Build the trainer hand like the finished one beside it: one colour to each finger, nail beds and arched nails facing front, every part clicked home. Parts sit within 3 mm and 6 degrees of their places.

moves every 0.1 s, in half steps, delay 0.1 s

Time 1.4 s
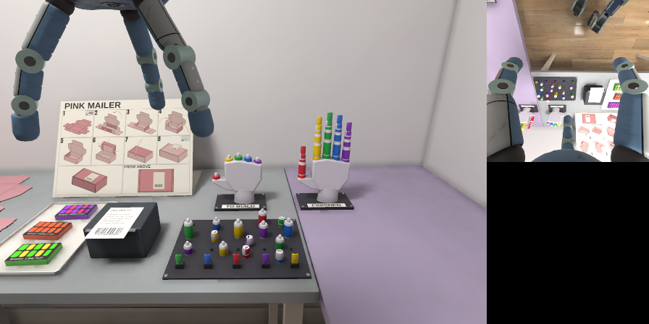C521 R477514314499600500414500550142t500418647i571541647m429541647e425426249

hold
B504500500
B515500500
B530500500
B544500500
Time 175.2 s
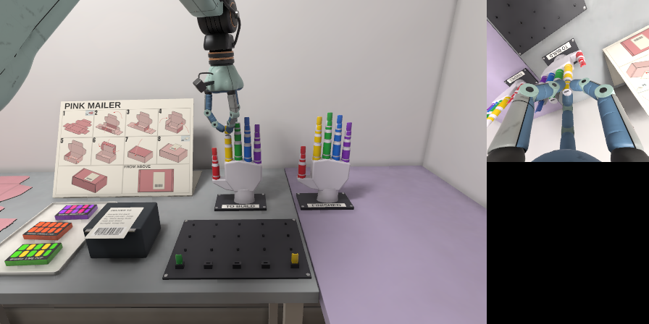C521 R491546426503600501450500587009t500487645i510506645m488506645e466458346

R500528500
hold
Ri481489488
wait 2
R500512500
R500504500
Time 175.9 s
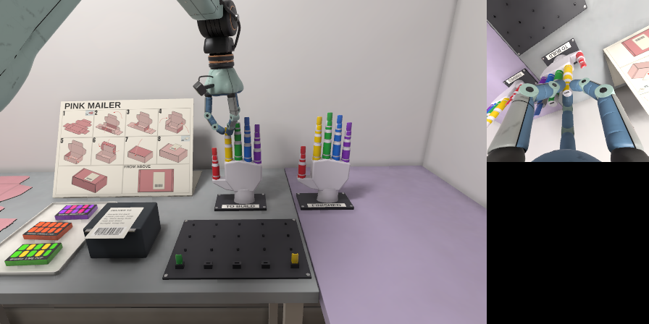C521 R491547426503600501450500587009t500487645i510506645m488507645e466458346

R500502500
R500498500
hold
hold
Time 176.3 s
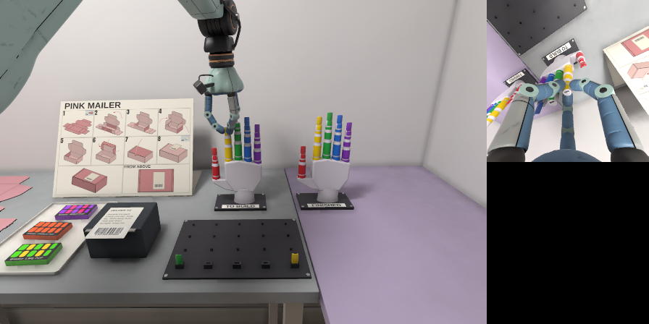C521 R491547426503600501450501587011t500486646i511506645m487507645e466458346

Rt500511495i485492491m515492492
Rt500504498i495497497m505497497
Rt500499500i501500500m499500500
Rt500497500i503501500m498502500
Rt500497500i503501500m498501500
hold
Ri501501500
Rt500499500i502501500
R500498500t500498500i502502500m499501500
R500488500t500498501i503502501m498501501
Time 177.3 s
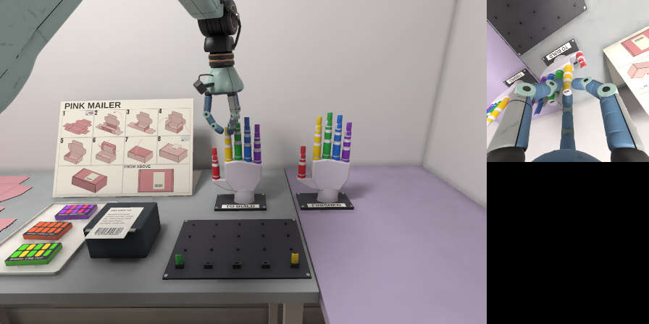C521 R491547426503600501450501587018t500483646i514508646m485508645e466458346

R500476500t500498501m498502501
R501468498
R501464496t500499500
R500470474500498500500
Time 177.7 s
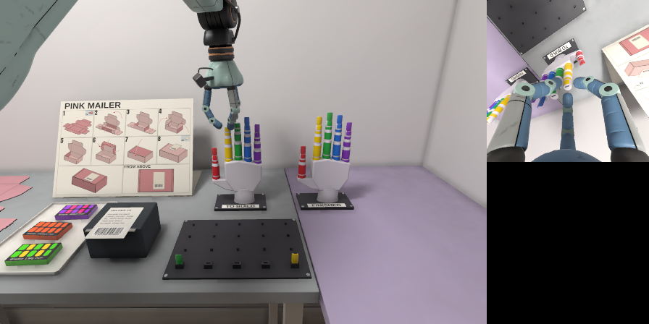C521 R491541426503600501450501587022t500481647i517509646m483510646e465456344

R500480449500494500500
R509500423500490500500
R521526409499488502500
R532546411499484502500
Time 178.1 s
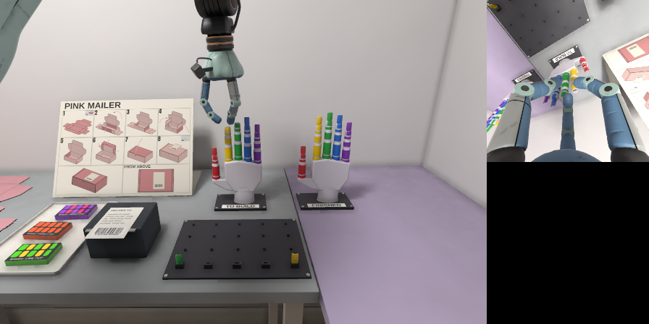C521 R492539413503600501446500584023t500480646i517509646m483510646e465446333

R542558421499482502500
R548564423497480500500
R548566426497480500500
R548564426500480500500
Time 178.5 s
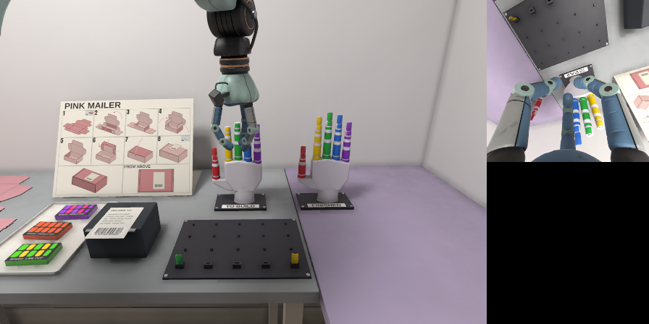C521 R501552395501600501435500576023t500480646i517509646m483510646e469444328

R548564426500478500500
R548566426498478499500
R548568426497480500500
R548566426497482500500
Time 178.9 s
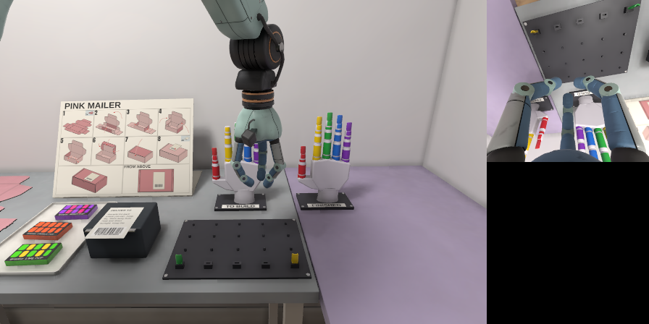C521 R512566379501600501423500564023t500480646i517509646m483510646e475446326

R548564429498484499500
R545562433500486500500
R538558438500488500500
R527548455
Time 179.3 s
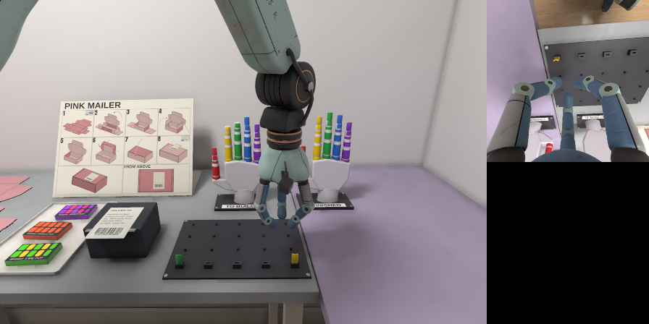C521 R522580364499600501417499555023t500480646i517509646m483510646e484450326

R517534472498498499500
R507518488
R502506497
hold
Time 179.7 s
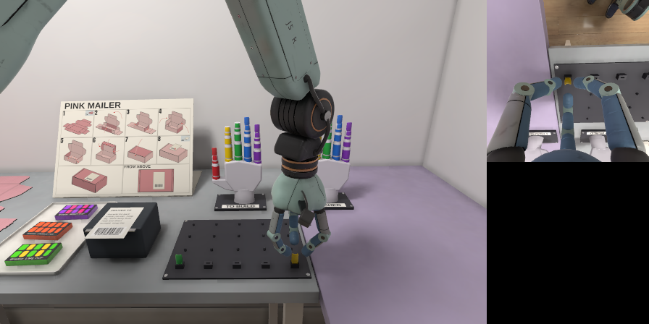C521 R525586359500600500415500553023t500480646i517510646m483510646e487452326

hold
hold
R500512500
R500522500
R502524501
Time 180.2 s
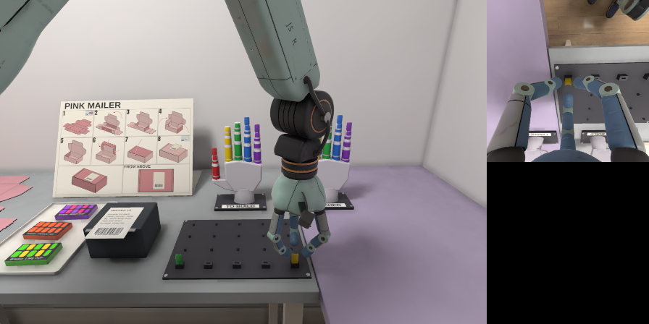C521 R525588359500600500415500553023t500480646i517509646m483510646e488454327

R502520501
R500516500
R500510500
hold
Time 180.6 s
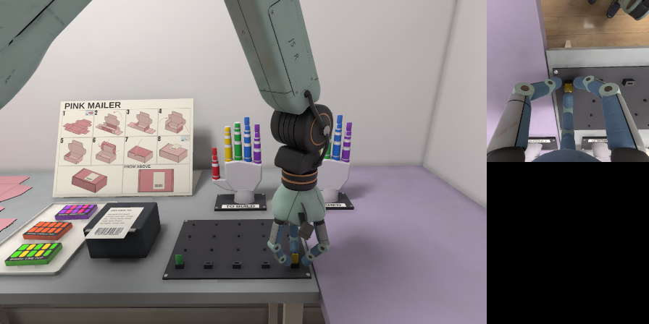C521 R525592359500600500415500553023t500480646i517510646m483510646e490456329

hold
hold
Rt500505500i496498500m504498500
hold
Ri496498500
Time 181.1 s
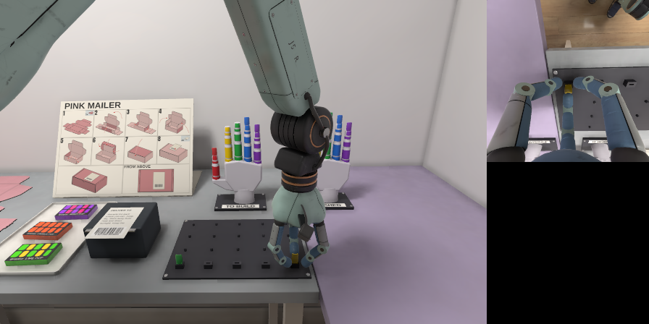C521 R525592359500600500415500553018t500484646i515508647m485509646e490456329

Rt500505500i496498500m504498500
Rt500505500i496498500m504498500
Ri496498500m504498500
Rt500505500i496497500m504497500
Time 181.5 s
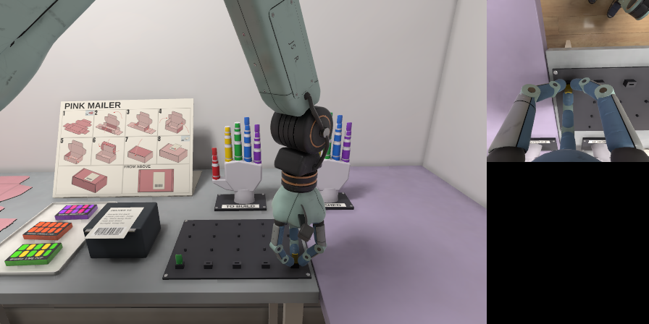C521 R525592359500600500416500553008t500489646i510506647m489507646e490456329

Rt500505500i496497500m504497500
Rt500505500i495497500m504497500
Rt500501499i498499499m501499499
Rt500504497i494497496m506497496
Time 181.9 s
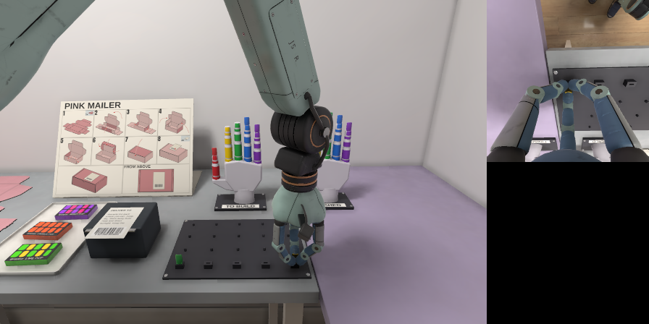C521 R525592359500600500415500553003t500492647i508504648m491505648e490456329

Rt500505497i492496495m508495495
Ri493496496
Rm507496496
hold
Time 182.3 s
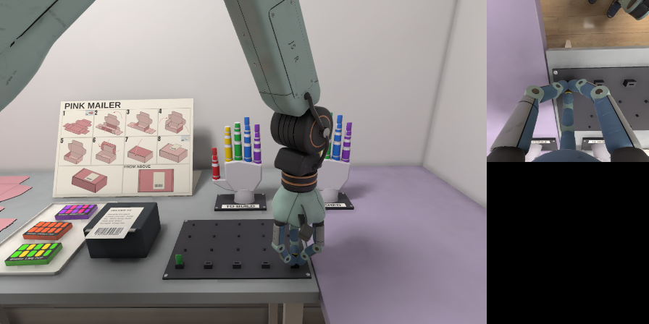C521 R525592359500600500415500553001t500492646i507504647m492505646e490456329

Rt500505497
hold
hold
hold
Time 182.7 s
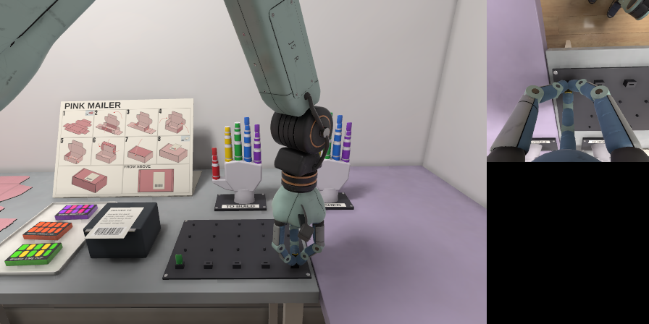C521 R525592359500600500415500553001t500492646i507504647m492505646e490456329

hold
R498500499
hold
hold
hold
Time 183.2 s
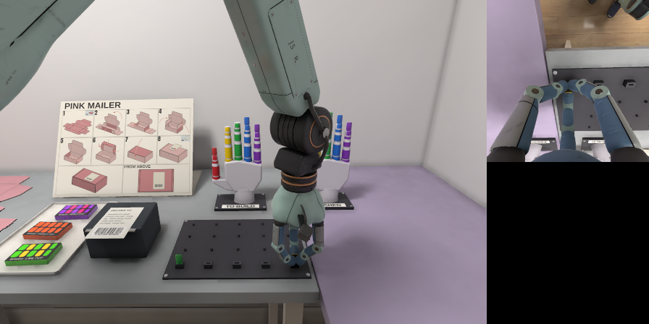C521 R525592359500600500415500553001t500492646i507504647m492505646e490456329

R500484500
R499468504
R491456518
R480450535
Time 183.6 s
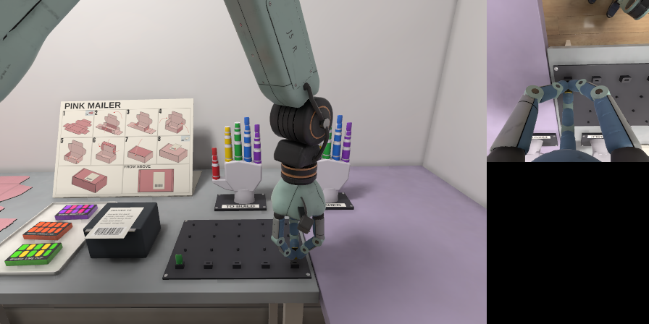C521 R524587360500600500416500554001t500492646i508504647m492505646e487453327

R471442556
R464438571
R459436577
R458436579
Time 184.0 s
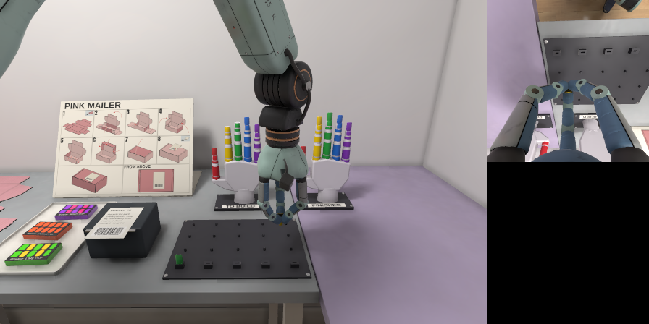C521 R517573374500600500416500553001t500492646i508504647m492505646e479448327

R458438579
R461438579
R461438579502498501500
R459438577i493498496m506495496
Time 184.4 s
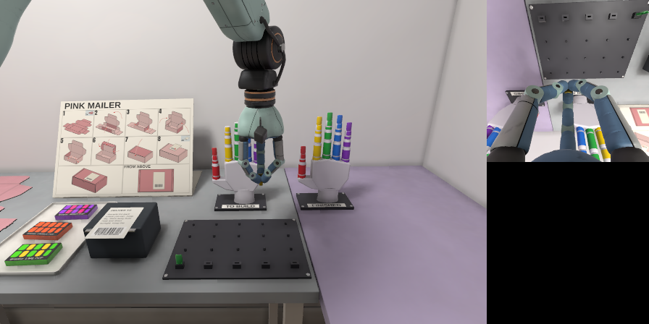C521 R508560391500600500415500553001t500492646i508504647m492505646e472447330

R459438577
R459438577
R459438577
R461438576
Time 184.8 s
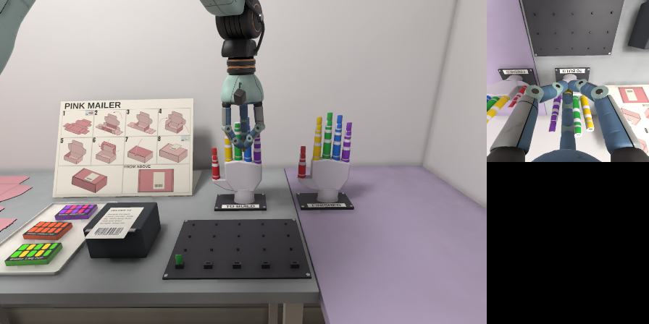C521 R499546408500600500415500553001t500492646i507504646m491505646e468449335

R463444573
R466452565
R475468551
R483486535
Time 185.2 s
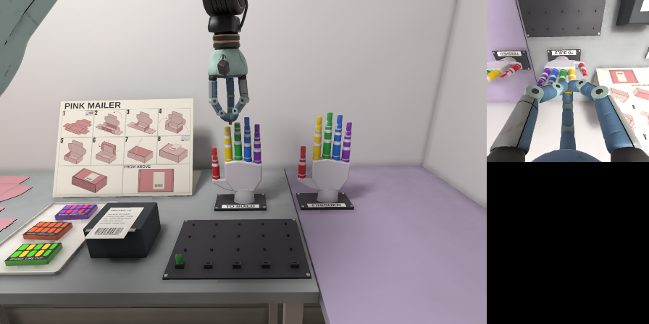C521 R492536422500600500415500553001t500492646i507504646m491505646e466454342

R492496517
hold
R500500500
hold
hold
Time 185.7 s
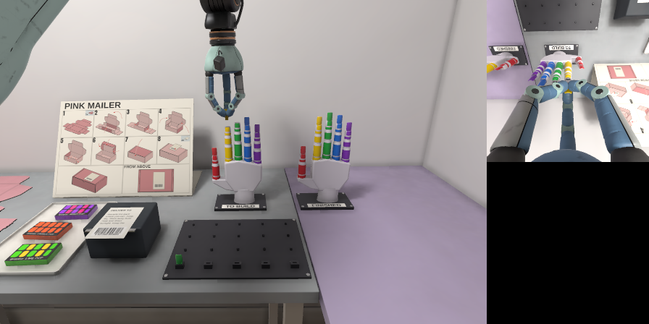C521 R491535424500600500415500553001t500492646i507504646m491505646e466455343

R500510500500490500500t500507497i491495495m510494494
R500520500500482500500i490495494m511493493
R500520500t500508496
R500512500500496500500
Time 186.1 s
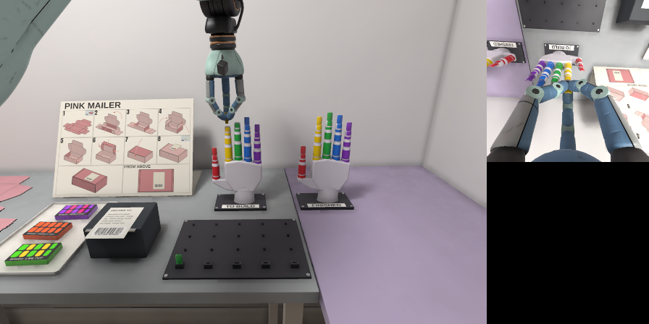C521 R491538424500600500411500546001t500493646i507504646m492505646e466456343

R500510500
R500508500
R500508500
R500508500
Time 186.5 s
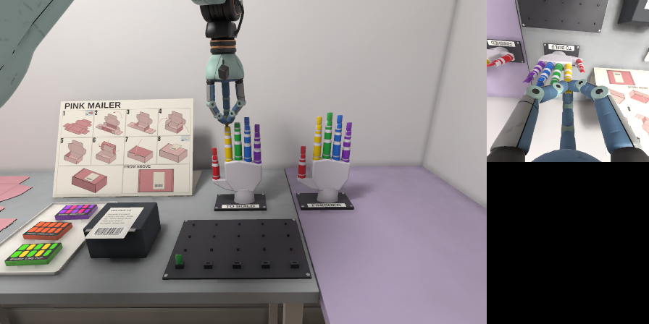C521 R491540424500600500411500545001t500493646i507504646m492505646e466456344

hold
hold
R500510500t499508496i489494494m512493493
R500516500t499509495i488494493m513492492
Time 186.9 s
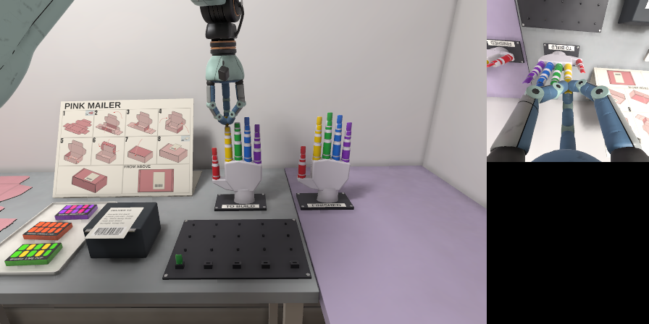C521 R491540424500600500411500545000t500493646i507504646m492505646e466456344

R500518500t499509495i487494492
R500516500t499509495
R500512500t499509495
Rt499509495i488494493
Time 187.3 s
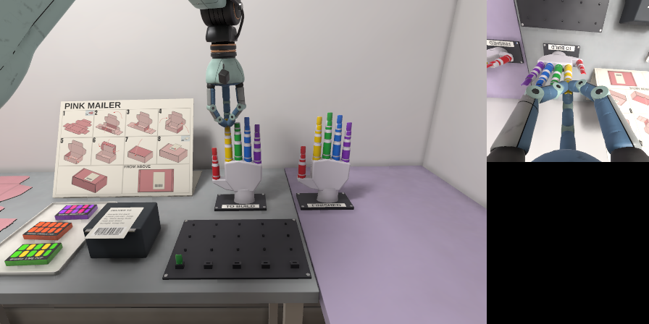C521 R491542424500600501411500545000t500493646i507504646m492505646e466456344

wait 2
R500506500
R500504500
R499502502
R499500502
R500500500
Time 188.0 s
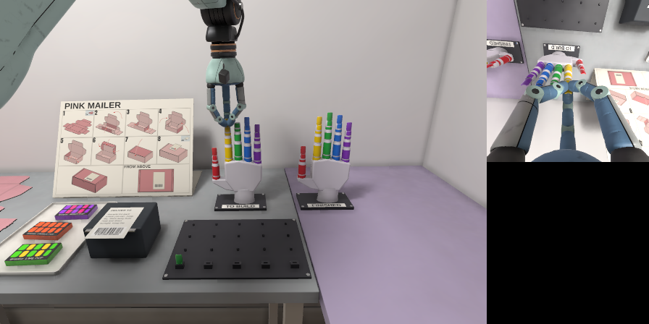C521 R491542424500600500411500545000t500493646i507504646m492505646e466457344

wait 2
Rt500505498i494497497m507496497
Rt500501500i499500500m501500500
Rt500498500i502501500m498501500
Rt500496500i504502500m497502500
Rt500490499i508505499m492504499
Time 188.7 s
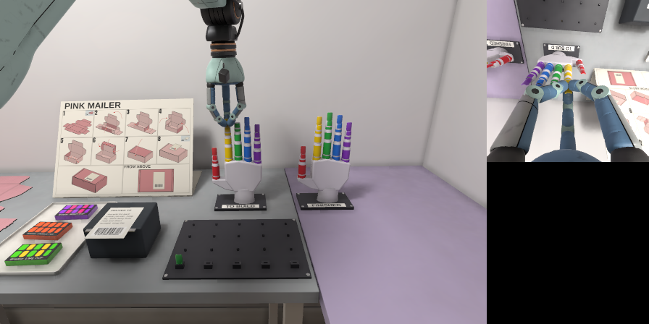C521 R491541424500600500411500545005t500491646i509505646m490506646e466456344

Rt500490500i508505500m491505500
Rm495503500
Rt500497501i503502501
R500494500
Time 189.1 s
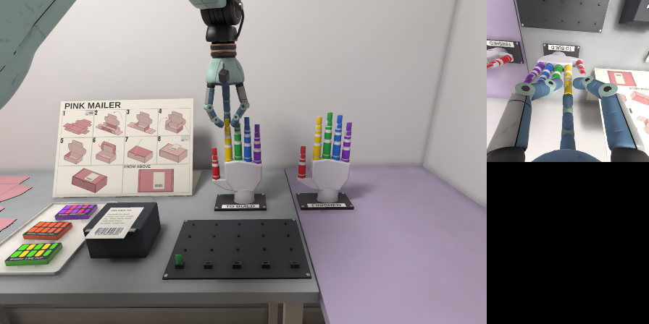C521 R491542424500600500411500545022t500481646i516509646m483510646e466456344

R500482500
R500472500
R500466500
R500466487
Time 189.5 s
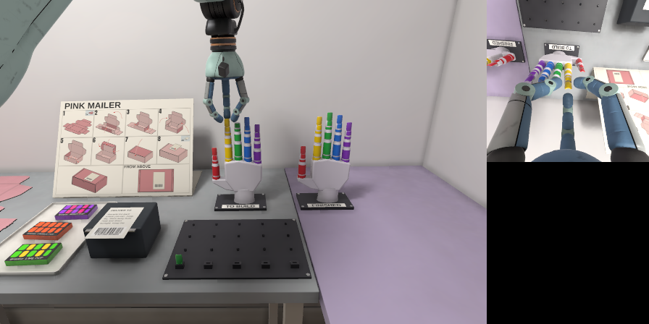C521 R491536424500600500411500545022t500481647i517510647m483510646e466455343

R498472463
R494490437500502500500
R489514417
R481538411500502500500
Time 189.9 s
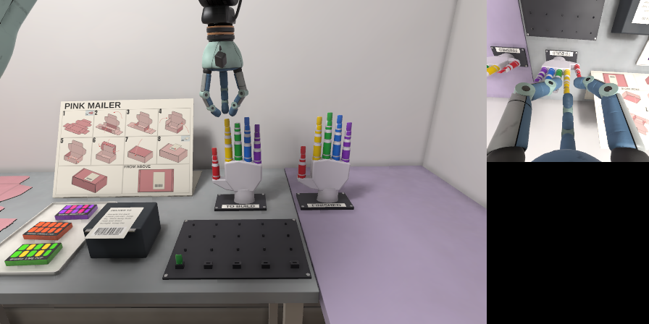C521 R490534412500600501411500546022t500481647i517510647m483510646e464446333

R476558415499504502500
R472568422497504500500
R470572428498504499500
R469574427500504500500
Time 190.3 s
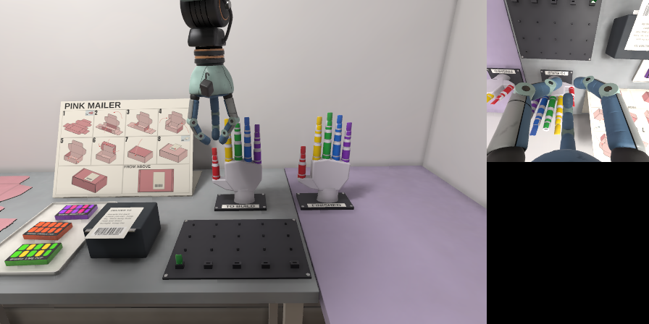C521 R484548395500600500413500549022t500481647i517510647m483510646e461440324

R470572428499504502500
R470574428499504502500
R470576428500504500500
R469576427
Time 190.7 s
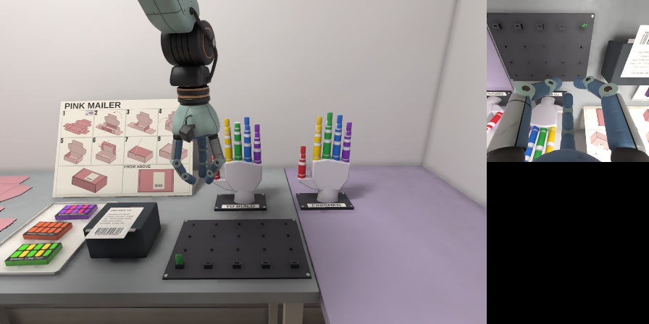C521 R478565379500600500414500551022t500481647i517510647m483510646e460438322

R469572427500504500500
R470570431
R474566439
R480556451
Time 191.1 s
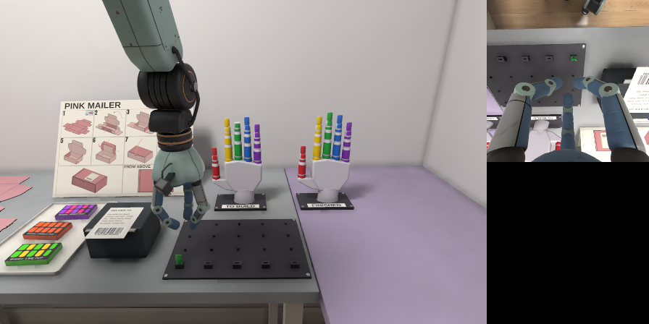C521 R471580364500600501415500553022t500481647i517510647m483510646e461440325

R485544468497502500500
R491528483
R498512493500500500500
hold
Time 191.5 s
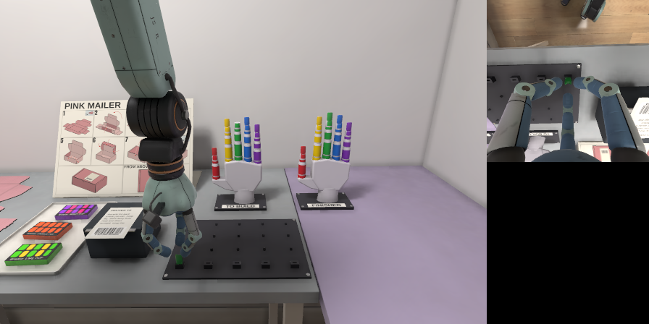C521 R469586359500600500415500553022t500481647i517510647m483510646e462442329

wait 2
R499500502
hold
R500500500
hold
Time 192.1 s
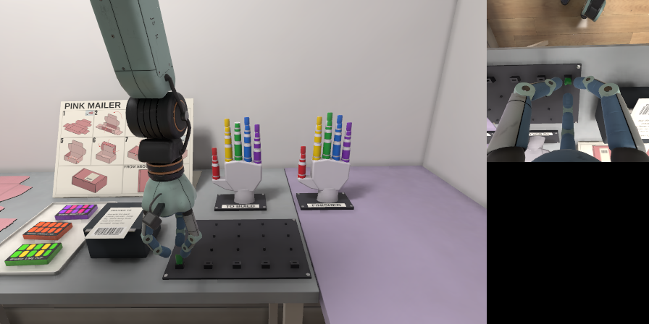C521 R469586359500600500415500553022t500481647i517510647m483510646e462442329

R500506500
R500518500
R500524500
R500524500
R500518500
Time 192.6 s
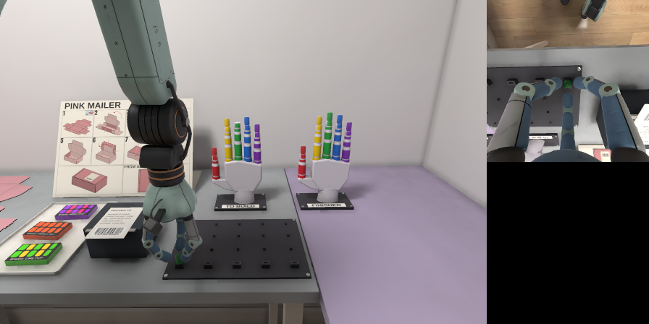C521 R469590359500600500415500553022t500481647i517510647m483510646e463445332

R500512500
hold
R500502500
hold
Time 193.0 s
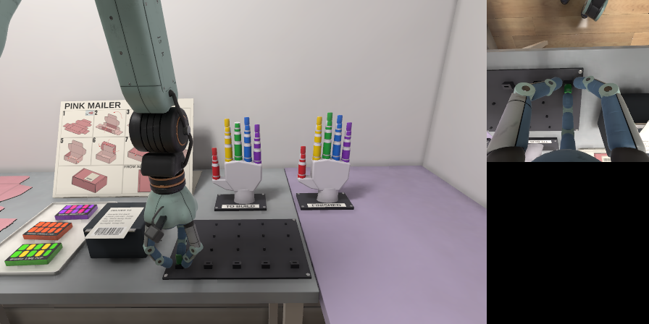C521 R469592359500600500415500553022t500481647i517510647m483510646e463446334

hold
Rt500505500i496497500m503498500
hold
Rt500505500i496497500m504498500
Rt500505500i495498500m504498500
Rt500505500i495498500m504498500
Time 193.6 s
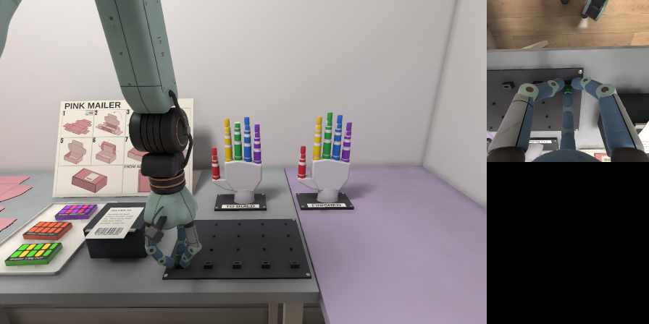C521 R469592359500600500415500553013t500486647i513507647m486508646e463446334

Rt500505500i495498500m504498500
Rt500505500i495497500m504498500
Rt500505500i495497500m504498500
Rm500499500
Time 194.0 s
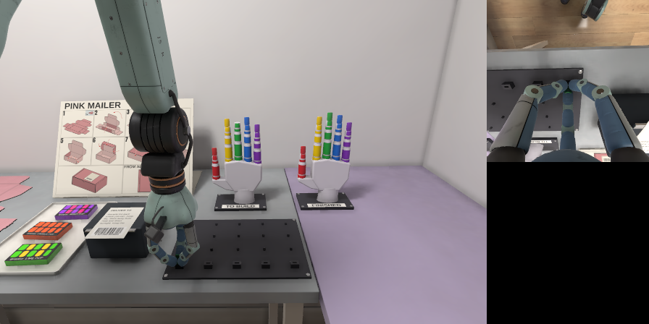C521 R469592359500600500415500553003t500492647i508505647m490506647e463446334

Rt500503497i495497496m504497497
Rt500505496i492495494m507496495
hold
Rt500507498m508496497
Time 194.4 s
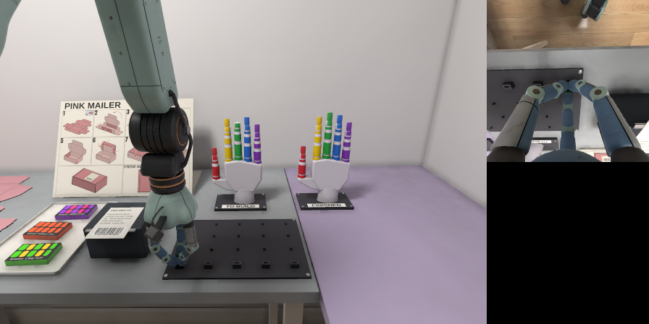C521 R469592359500600500415500553001t500492646i507504647m491505646e463446334

hold
Rt500507497
hold
Rt500504497i494496497m505496497
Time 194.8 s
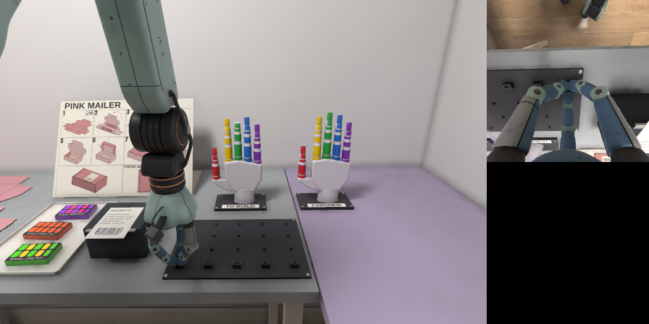C521 R469592359500600500415500553001t500493647i507504647m491506647e463446334

R500492500t500504498
R500478500
R504462508i494497497
R510450526
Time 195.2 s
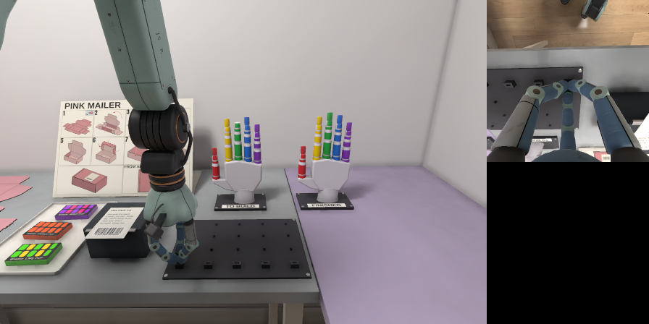C521 R469589360500600500416500553001t500492647i507504647m491505647e462444330

R520444546
R529438563
R533434574
R535434578500498500500
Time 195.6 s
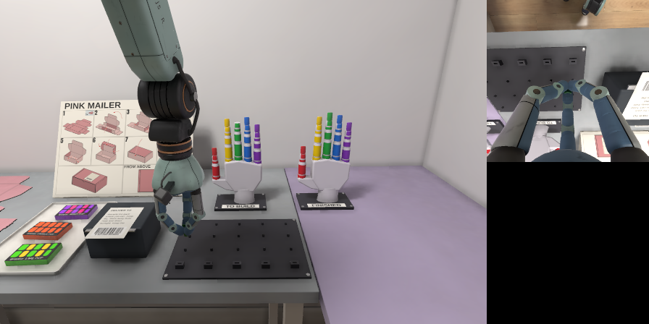C521 R474576371500600500415500553001t500492647i507504647m491505647e461440325

R533436577
R535434578
R535434578
R535432578t500506497i493497496m507497496
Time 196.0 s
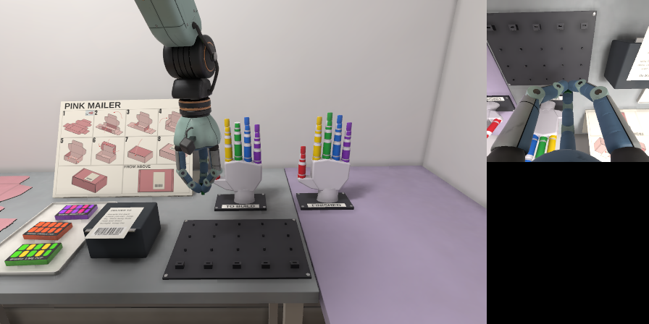C521 R481562388500600500415500553001t500493647i507504647m491505647e462441327

R535434576i493496496m508496496
R533434577t500507497i492496496
R532436576
R533436577
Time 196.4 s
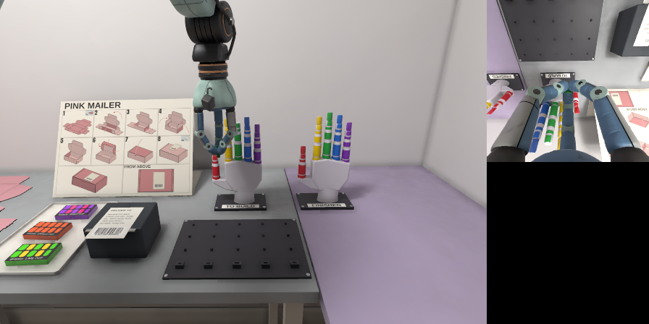C521 R489547404500600500415500553001t500493647i507504647m491506647e464446332

R533440574t500505497m507496496
R531444570t500506497m508495496
R525458558
R518476542
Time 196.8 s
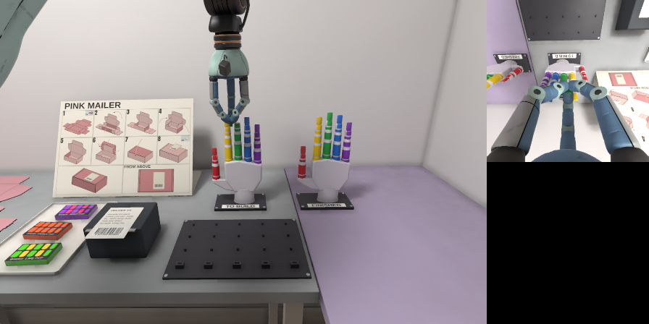C521 R496535420500600500415500553001t500493647i507504647m491506647e467454341

R511490524
Rt500504498i494496497m506496497
hold
hold
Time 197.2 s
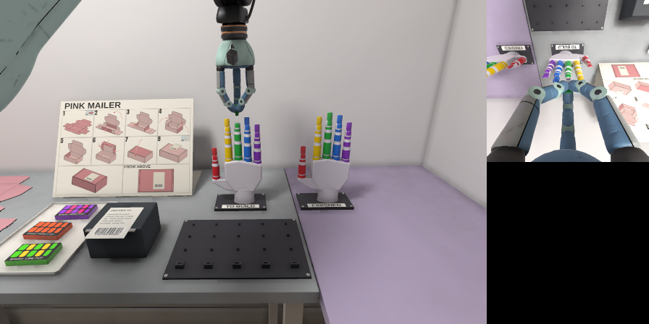C521 R498532424500600500415500553001t500493647i507504647m491506647e468457343

hold
hold
R500512500500496500500t500507497i492496495m508495495
R500522500500494500500i491495495m509495495
